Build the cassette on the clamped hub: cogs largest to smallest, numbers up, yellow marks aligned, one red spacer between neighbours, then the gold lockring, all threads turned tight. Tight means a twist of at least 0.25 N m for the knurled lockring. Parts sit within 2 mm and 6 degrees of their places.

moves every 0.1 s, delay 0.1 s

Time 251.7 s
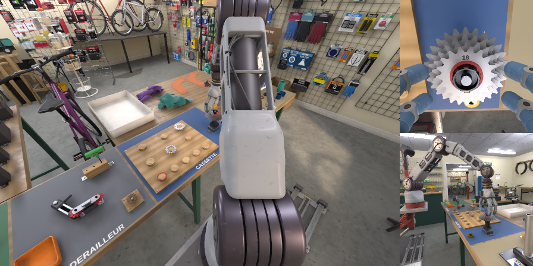C542 R522629438500600500572500569117t518434648i518567648m482568648r482433648e524517357

Rt500487499i500512499m500512499r500488499
Rt500495499
hold
R499500500501499500500t500503500i500498500m500498500r500502500
R493500499507496500500t500506500i500494500m500494500r500506500
R485500497514491500500t500509500i500492500m500492500r500508500
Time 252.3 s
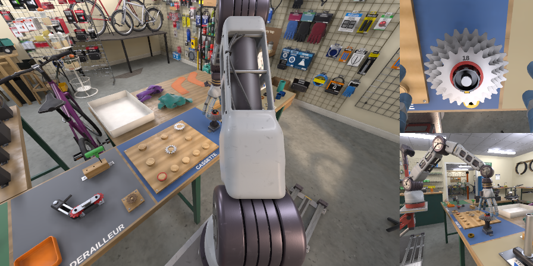C542 R521629438500600505570497571125t518430647i518571647m482571647r482429647e523515356

R476502496517487499500t500510500i500490500m500490500r500510500
R471505497517485498500t500509500i500490500m500490500r500510500
R468508496517484498500t500507500i500490500m500490500r500510500
R467510496516483498500t500505500i500490500m500490500r500510500
R467511497510483498500t500505500i500489500m500489500r500511500
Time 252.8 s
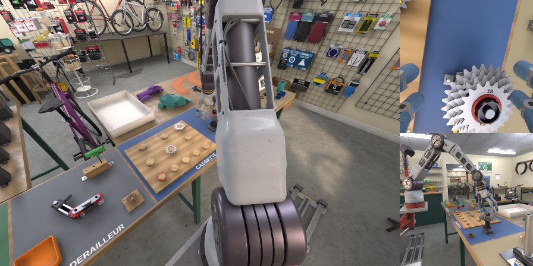C542 R503633437496593537545469584094t518444647i518554647m482554647r482446647e516507348

R467511498503484497500t500506500i500489500m500489500r500511500
R467512498500484497500t500507500i500489500m500489500r500511500
R467512498500484496500t500507500i500489500m500489500r500511500
R468513498498484496500t500508500i500496500m500491500r500504500
R467514499494484495500t500508500i500495500m500495500r500505500
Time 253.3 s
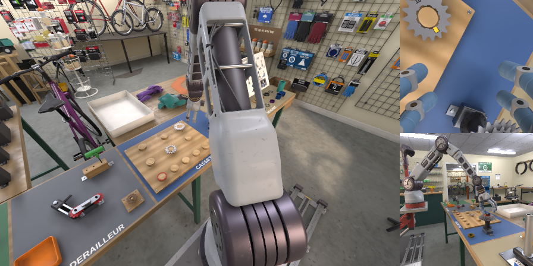C542 R485640435492594534515468594069t518455647i518540647m482538647r482460647e507511351

R468514500490484494500t500509500i500496500m500497500r500504500
R468515499487484494500t500498499m500497499
R472514500485484494500t500502499i500491499m500491499r500509499
R477513500485484494500t500502500i500499500m500499500r500501500
R483512500487486495500t500505500i500501500m500502500r500499500
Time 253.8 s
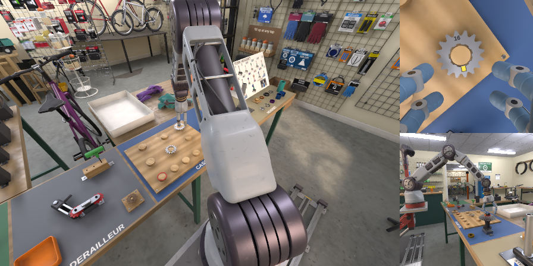C542 R470647434497600507483492598057t518461647i518534647m482533646r482466647e497525359

R488510500490489496500t500504500
R494506501494494498500
hold
hold
hold
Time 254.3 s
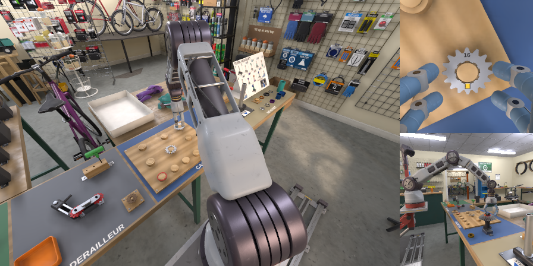C542 R468649434500600500475500597056t518464646i518536647m482536646r482464647e494532362

R500506501
R499512502
R499515502
R500513500
R500510500
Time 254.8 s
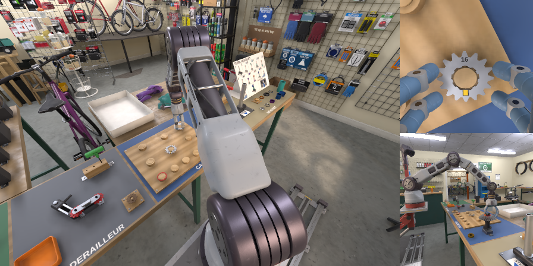C542 R468656434500600500475500597056t518464646i518536647m482536646r482464647e493535364

R500505500
R500502500
hold
Rt500502500i500498500m500498500r500502500
Rt500505500i500495500m500495500r500505500
Rt500508500i500491500m500492500r500501500
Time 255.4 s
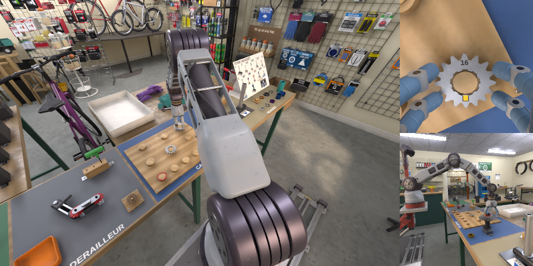C542 R468656435500600500475500597054t518465647i518535647m482536646r482465647e493536364

Rt500510500i500489500m500489500r500499500
Rt500502499i500495499m500496499r500506499
Rt500506499i500489498m500490498r500515498
Rt500508498i500489497m500489497r500515497
Rt500509498i500488497m500487497r500516497
Ri500486496m500486496r500517496
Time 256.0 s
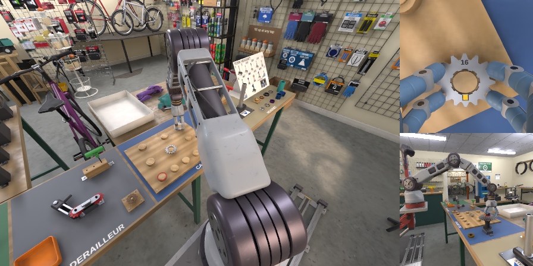C542 R468656435500600500475500597043t519471646i518530647m482530646r482467647e493536364

Rt500510497i500484496m500485496r500518496
Rt500511497i500483495m500483496r500520495
R500501500t500512497i500482495m500482495r500521495
R500495500t499513496i500480494m500481494r500523494
R502488500500501500500t499514496i500479494m500479494r500524494
R506477500500506500500
R511470501500511500500
R520464501500516500500
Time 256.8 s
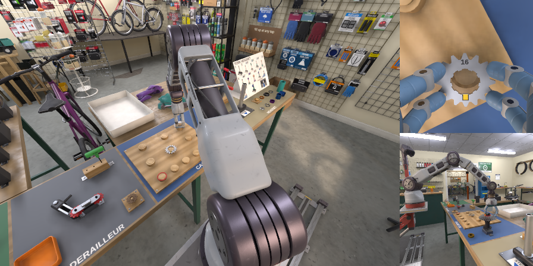C542 R470649434500600500481500598043t519471646i518530647m482530646r482467647e495530362

R528463502500520500500
R535465502500522500500
R540469503500522499500
R544473502500522499500
R545478502500522500500
